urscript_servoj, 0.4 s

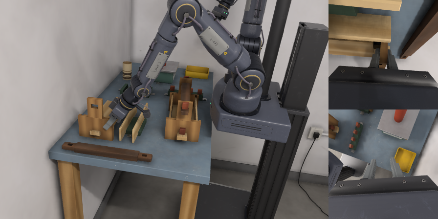R joints 86 -11 20 105 23 71 76, 266 -466 334, 38 22 -90, 50 -86 0, 36. L joints 14 44 -9 108 12 -12 -31, 548 328 68, 57 5 -82, -9 100 0, 16. Torso joints 591. Base. Camera 128 1218 647, 19 -87 -46, -97 -25 7
servoj([1.4946, -0.1902, 0.3483, 1.8291, 0.3943, 1.2468, 1.3209]) # right
rq_move(172) # right
servoj([0.2357, 0.7626, -0.1489, 1.8809, 0.2061, -0.2067, -0.5456]) # left
rq_move(218) # left
set_torso([0.591])
set_base([0.000, 0.000, 0.0000])

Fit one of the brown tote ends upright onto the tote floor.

servoj([0.1638, 0.7777, -0.1765, 1.8994, 0.2507, -0.2363, -0.5334]) # left
rq_move(254) # left
